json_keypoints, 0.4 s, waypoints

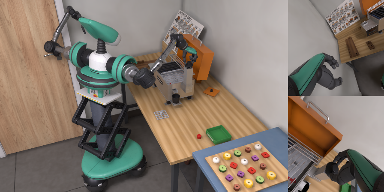R 310 -550 376, 0 1 -100, 82 -57 -1, 34, tips 15 22 125, 24 71 125, 6 71 125, -10 40 66, -22 40 59. L 305 367 402, 0 -1 -100, -94 34 0, 35, tips 15 -22 124, 24 -72 126, 6 -72 125, -10 -41 66, -22 -39 60. Base. Camera -1174 -1253 1265, 66 48 -58, 57 -82 -4
{"right": {"points": [310.2, -551.0, 495.5, 287.8, -535.0, 375.7, 331.9, -565.2, 375.4], "thumb": [14.8, 22.5, 124.8], "index": [23.5, 71.0, 125.4], "middle": [5.8, 71.1, 125.1], "ring": [-10.1, 40.3, 66.2], "little": [-21.6, 39.6, 59.4]}, "left": {"points": [305.6, 367.7, 521.9, 279.3, 376.4, 402.0, 331.3, 357.7, 401.9], "thumb": [15.3, -21.5, 124.3], "index": [23.8, -71.9, 125.7], "middle": [6.3, -71.8, 125.4], "ring": [-10.2, -40.6, 66.3], "little": [-21.6, -38.7, 59.5]}, "base": [0.0, 0.0, 0.000]}

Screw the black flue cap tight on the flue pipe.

{"right": {"points": [309.9, -550.9, 495.4, 283.7, -556.6, 375.4, 335.8, -544.4, 375.4], "thumb": [14.7, 22.1, 124.8], "index": [23.3, 70.8, 125.4], "middle": [5.8, 71.1, 125.0], "ring": [-10.1, 40.5, 66.2], "little": [-21.4, 39.5, 59.4]}, "left": {"points": [305.6, 367.5, 521.9, 279.2, 376.3, 402.0, 331.4, 357.6, 401.9], "thumb": [15.4, -20.9, 124.4], "index": [23.7, -72.0, 125.7], "middle": [6.3, -71.9, 125.3], "ring": [-10.2, -40.7, 65.8], "little": [-21.3, -38.7, 59.6]}, "base": [-0.2, 0.0, 0.000]}
